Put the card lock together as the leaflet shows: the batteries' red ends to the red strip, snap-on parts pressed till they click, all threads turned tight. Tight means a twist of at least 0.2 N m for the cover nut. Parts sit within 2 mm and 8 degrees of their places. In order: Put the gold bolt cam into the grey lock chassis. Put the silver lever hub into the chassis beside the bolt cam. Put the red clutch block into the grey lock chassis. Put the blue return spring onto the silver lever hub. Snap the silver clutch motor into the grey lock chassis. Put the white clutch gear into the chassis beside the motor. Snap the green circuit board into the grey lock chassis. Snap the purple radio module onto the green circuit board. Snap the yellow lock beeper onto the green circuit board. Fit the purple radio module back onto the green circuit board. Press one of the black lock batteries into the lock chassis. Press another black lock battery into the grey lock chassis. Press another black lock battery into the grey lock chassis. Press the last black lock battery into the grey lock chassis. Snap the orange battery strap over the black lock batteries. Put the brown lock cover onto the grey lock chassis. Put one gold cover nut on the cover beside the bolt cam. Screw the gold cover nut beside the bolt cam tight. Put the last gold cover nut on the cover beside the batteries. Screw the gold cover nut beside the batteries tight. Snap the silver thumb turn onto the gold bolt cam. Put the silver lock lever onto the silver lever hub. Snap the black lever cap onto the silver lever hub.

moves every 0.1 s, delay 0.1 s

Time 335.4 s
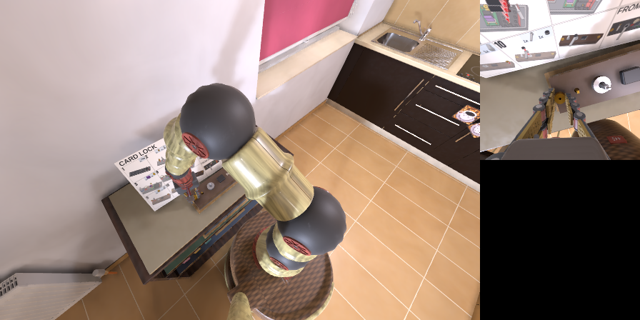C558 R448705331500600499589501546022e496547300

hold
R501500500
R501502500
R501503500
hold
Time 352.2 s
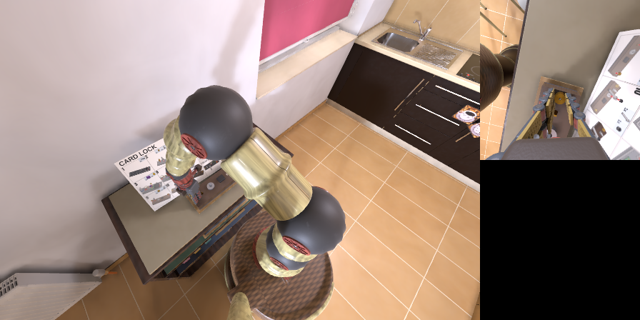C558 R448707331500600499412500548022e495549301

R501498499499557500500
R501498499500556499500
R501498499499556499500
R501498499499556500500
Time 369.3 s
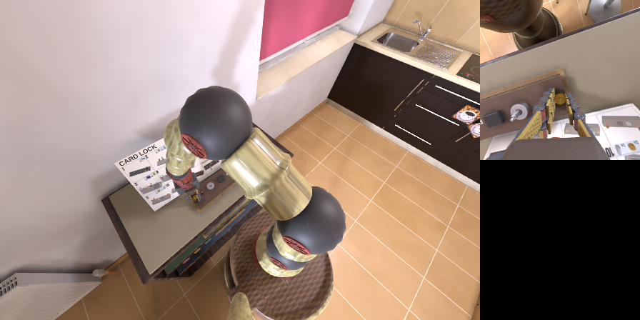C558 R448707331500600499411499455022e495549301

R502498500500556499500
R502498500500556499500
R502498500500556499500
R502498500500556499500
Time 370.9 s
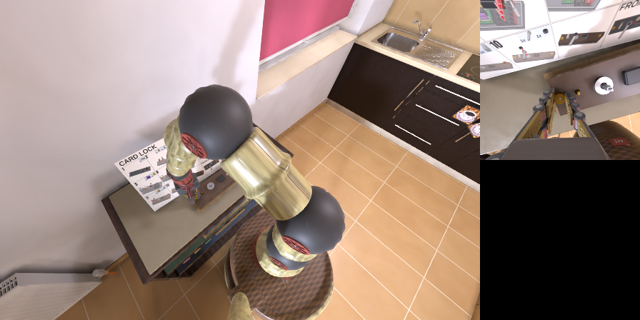C558 R448707331499600500593501537022e495548301

R502498499500556500500
R502498499500556500500
R501498499500556500500
R501498499500556499500
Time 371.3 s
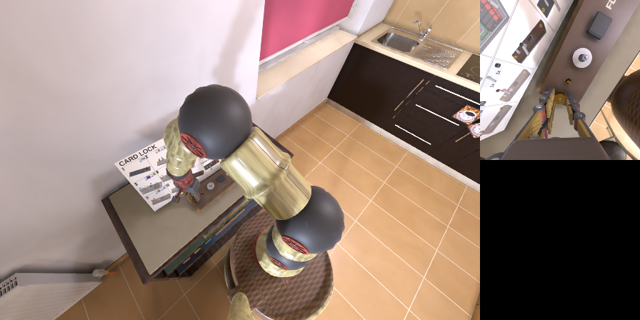C558 R448707331500600500595500469022e495548301

R501498499500556499500
R501498499499556500500
R501498499499556500500
R501498500500557500500
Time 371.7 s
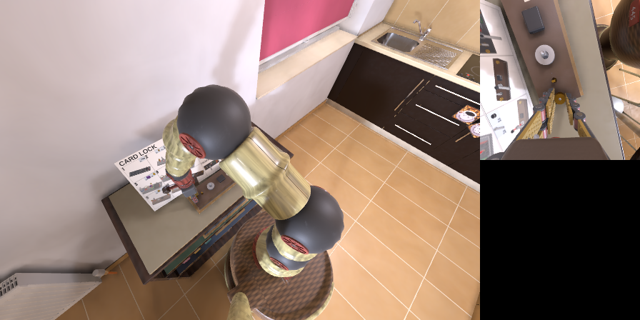C558 R448707331500600500537500407023e495548301

R501498500500557499500
R502498500500545500500
R503498500500524500500
hold
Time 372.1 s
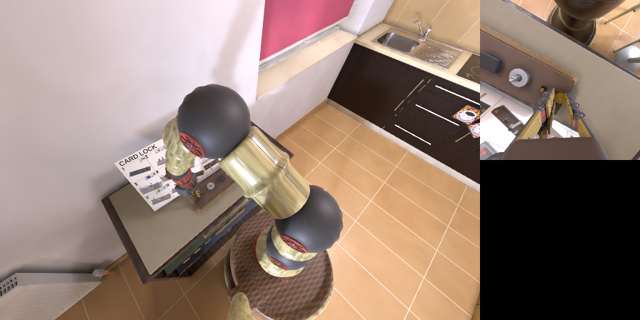C558 R448707331500600499465499406023e495548301

hold
hold
R503498499500501499510
R503498499500501499506
hold
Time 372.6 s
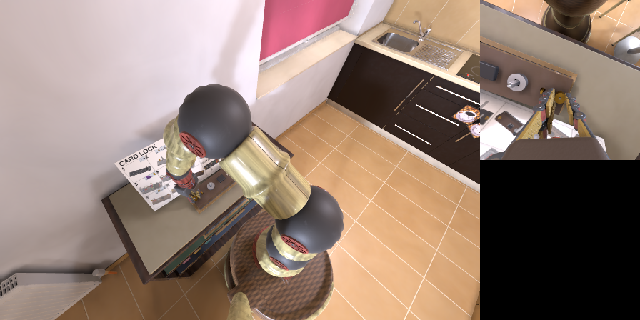C558 R448707331500600499460499408023e495548301

hold
hold
hold
R500499500500490500500
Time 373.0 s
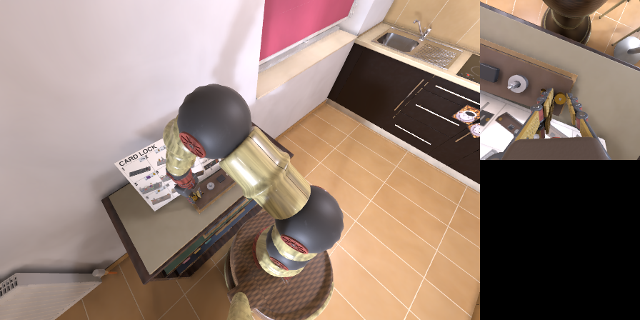C558 R448707331500600499459499409029e495548301

R500499500500474500500
R501498500500461501500
R502498499500456501500
R502498499500465501500
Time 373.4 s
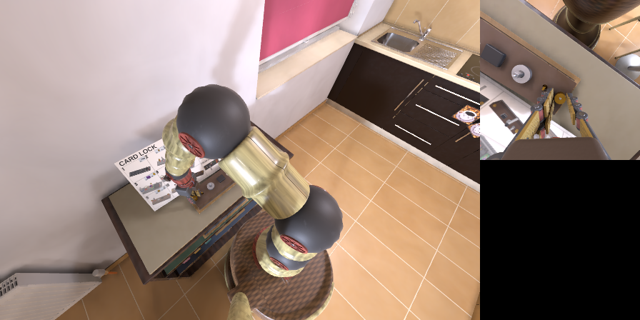C558 R448707331500600499488499401029e495549301

R501498500500482500500
R501498500500495500500
hold
hold
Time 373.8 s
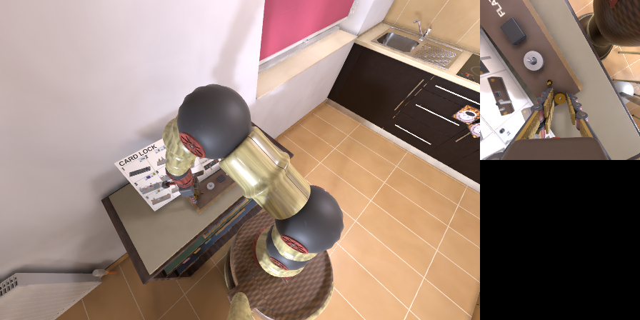C558 R448707332500600499520499402029e495548301

hold
hold
R501498499
hold
hold
R501498500
hold
hold
R501499499500500500485
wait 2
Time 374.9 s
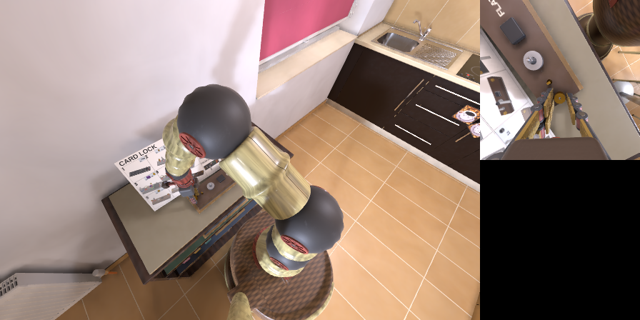C558 R448707331500600499520499402029e495548301

R501498500
hold
hold
hold
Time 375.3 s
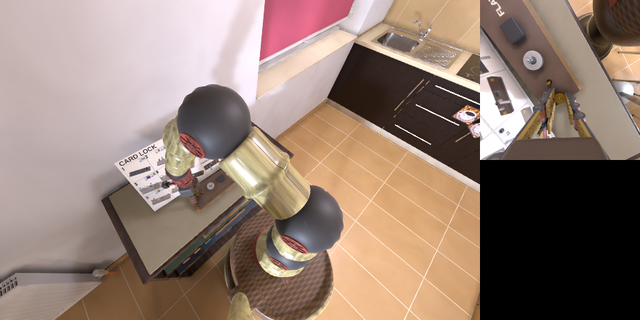C558 R448707331500600499520499402023e495548301

hold
R501498500500506500500
R501498500500516500500
R501498500500519500500
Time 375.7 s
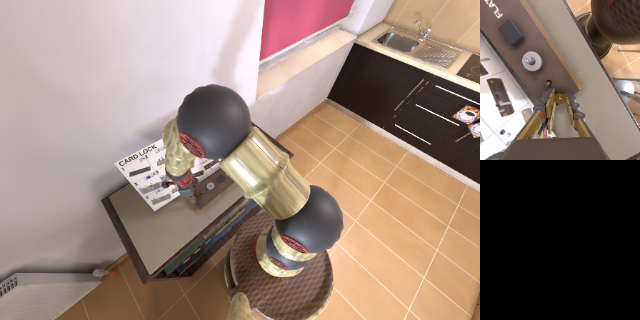C558 R448707331501600499515499401022e495548301

hold
R501498500500505500500
hold
hold
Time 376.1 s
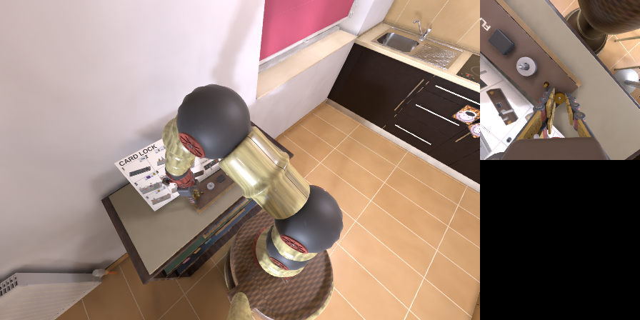C558 R448707331501600499501499400022e495549301

R501498500501510501500
R501498500501519501500
R501498500500516500500
hold
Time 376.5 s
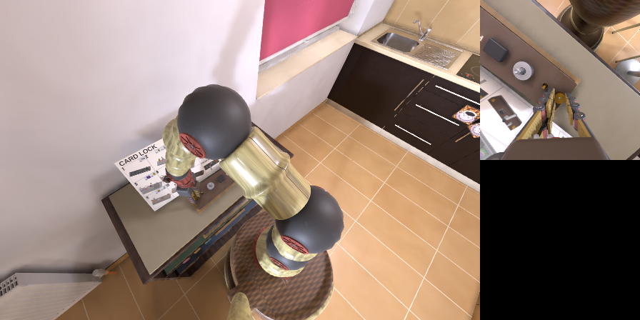C558 R448707331500600500485500401022e495548301

hold
R502498499500510500500
R502498499500519500500
R502498499500516500500
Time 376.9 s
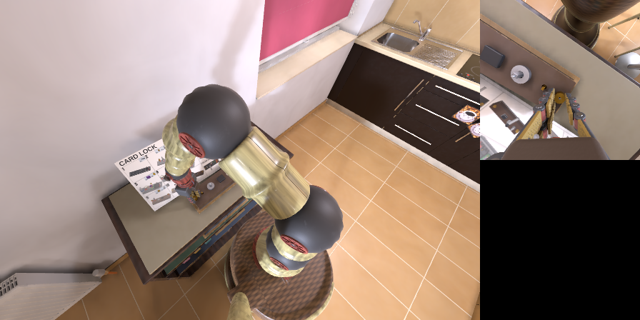C558 R448707331500600499475499403022e495548301

R502498499500507500500
hold
hold
R502498499500501500510
R502498499500501500507
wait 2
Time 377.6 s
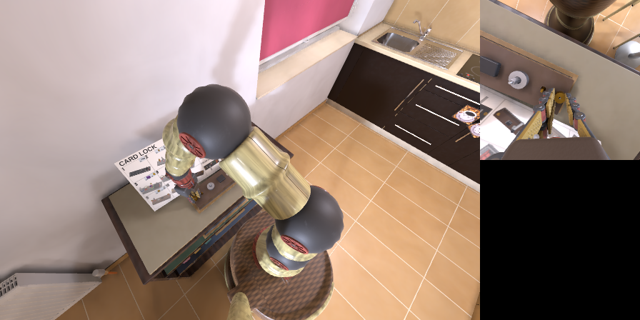C558 R448707331500600499465499406022e495548301

hold
hold
hold
hold
hold
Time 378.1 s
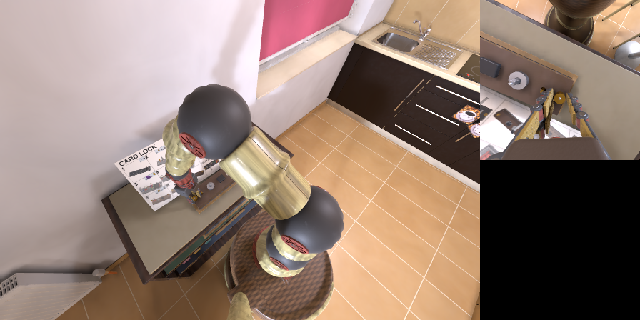C558 R448706331500600499465499406029e495548301

hold
hold
hold
R502498499500487500500
R502498499500465500500
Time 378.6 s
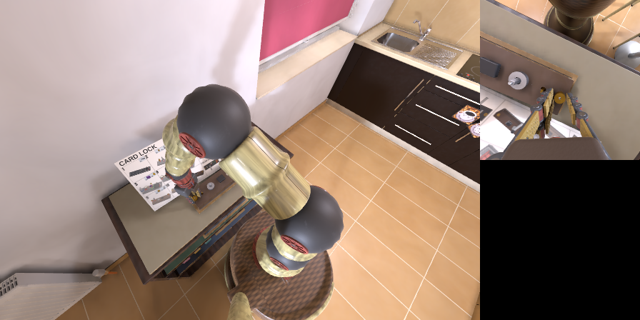C558 R448706331500600499465499406029e495548301

R501498500500448501500
R501499500500442501500
R501499500500441501500
R501498499500440500500
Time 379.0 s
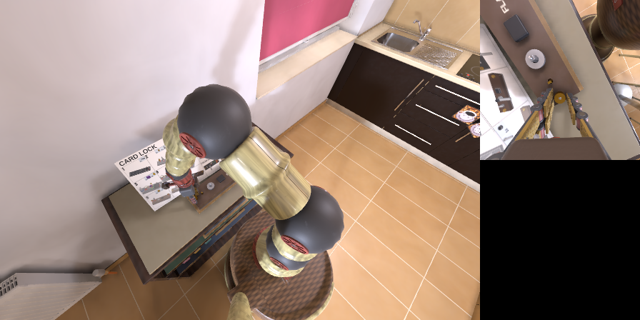C558 R448707331500600499535500406029e495548301

R501498500500452500500
R501498500500475500500
hold
hold
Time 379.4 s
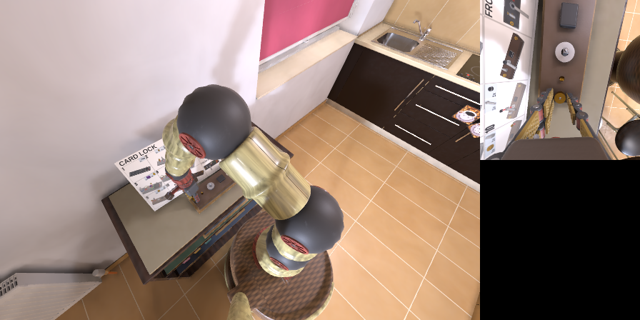C558 R448706331500600500578499437029e495548301

R502498499500500500483
hold
hold
R501499500
hold
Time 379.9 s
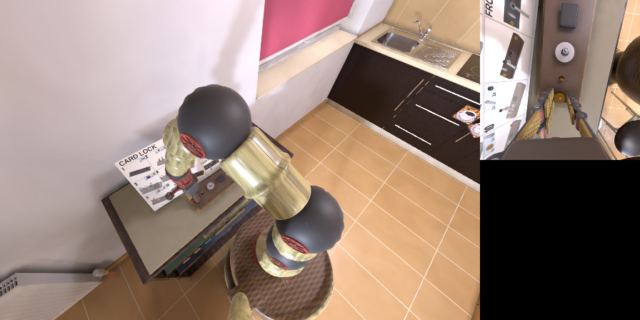C558 R448706331500600500578499437027e495548301

hold
hold
hold
hold
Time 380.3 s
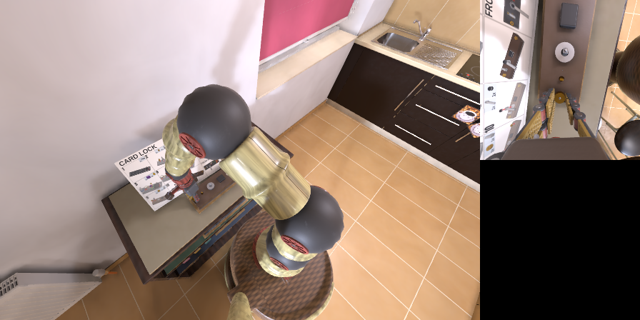C558 R448706331501600499578499437023e495548301

hold
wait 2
R501499500500502501500
R501499500500514501500
R501499500500526500500
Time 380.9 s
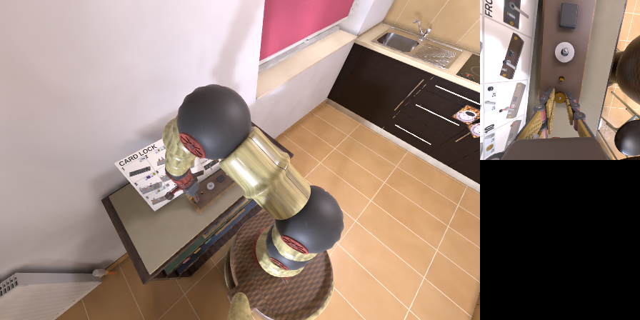C558 R448706331500600499577499437022e495548301

R501499500500522500500
hold
hold
R501499500501501500500
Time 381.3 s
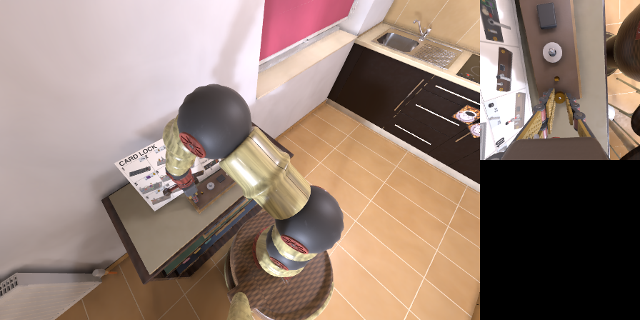C558 R448706331500600499560499420022e495548301

hold
hold
hold
R501498500500512500500
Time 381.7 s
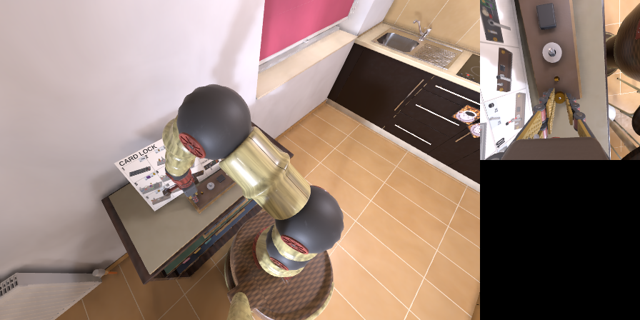C558 R448706331500600500559499419022e495548301

R501498500500521500500
R501499500500518500500
hold
hold
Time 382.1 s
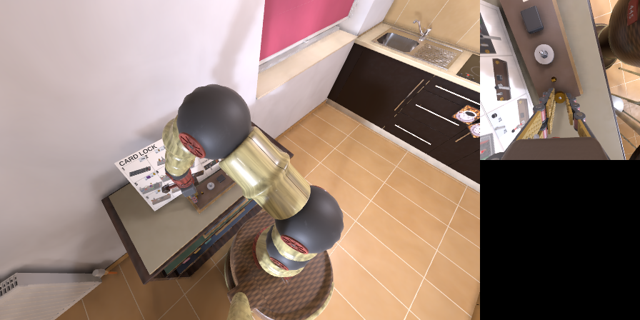C558 R448706331500600499543499410022e495548301

hold
R502498500500500500512
hold
hold
hold
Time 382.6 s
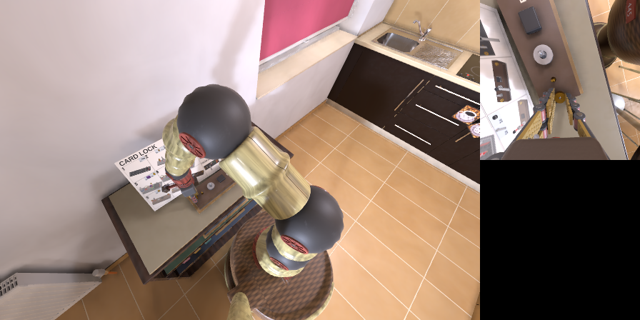C558 R448706331500600499542499409022e495548301

hold
R501499499
hold
hold
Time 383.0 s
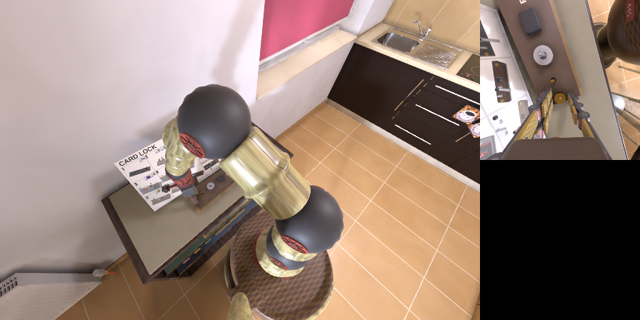C558 R448706331500600499542499409034e495548301

R501494500
R502486500500498501500
R503478501500493501500
R505475503500487500500
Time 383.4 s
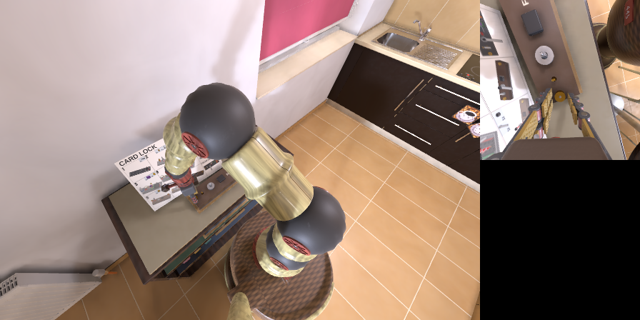C558 R448703331500600499544499410034e496547300

R507476507500482499500
R510479511500480500500
R513483514500479500500
R515488517500480500500
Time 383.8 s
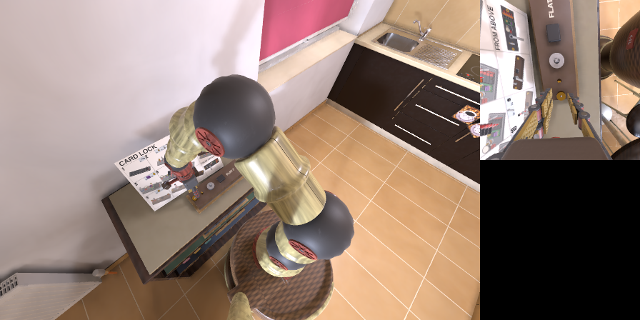C558 R451695335500600499565500424034e502543298

R517492519500480499500
R517496520500480500500
R517498519501480500500
R517500519501480500500
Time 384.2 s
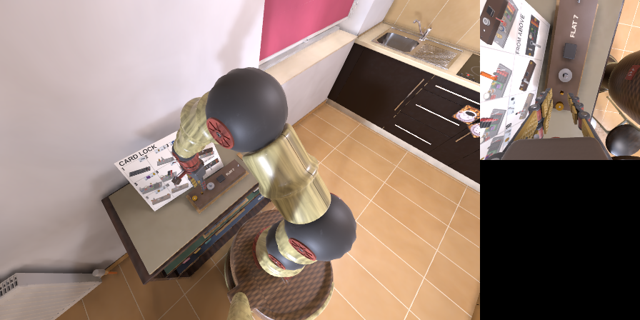C558 R457692343500600499584500445034e506541299

R518501519500480500500
R518501519500480500500
R518501519500480500500
R517501519501479500500
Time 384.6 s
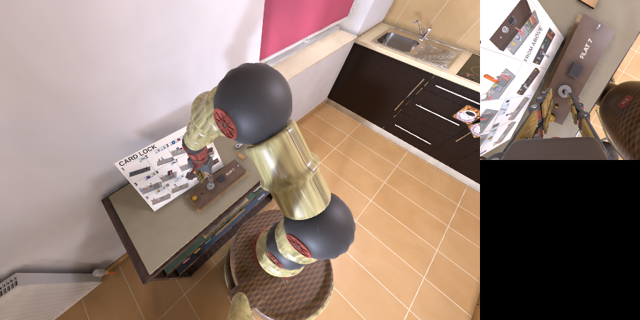C558 R463693350500600499596500471034e508542303

R517502519501479500500
R517502519501480500500
R518501519500480500500
R518501520500480500500
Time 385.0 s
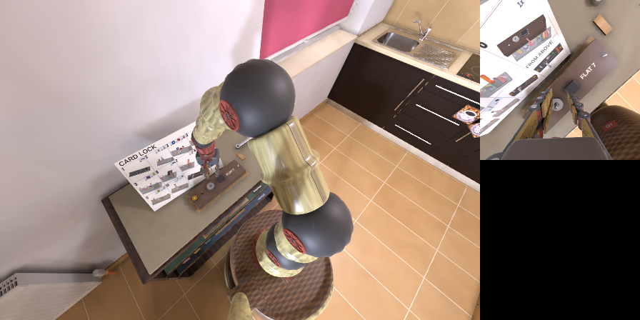C558 R469695358500600499600500499034e510543307

R518501520501480500500
R517501519501480500500
R517501519501480500500
R517501519500480499500
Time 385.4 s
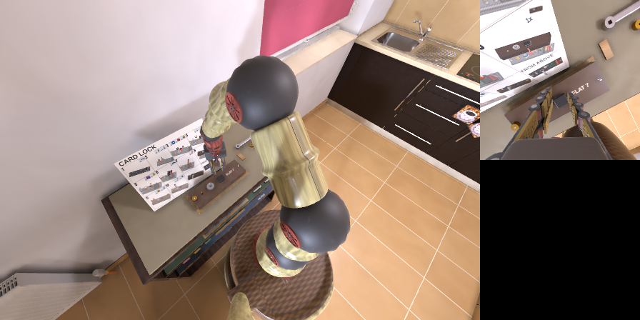C558 R476696366499600499596501527034e512544311

R517501519500481499500
R515501516500483500500
R511500511501488500500
R506499505
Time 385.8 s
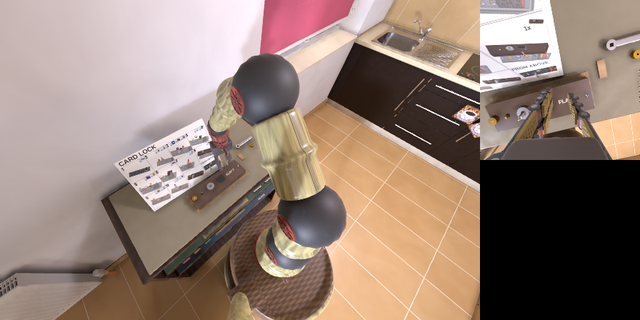C558 R482697373500600499586501551034e514546316

hold
hold
hold
hold
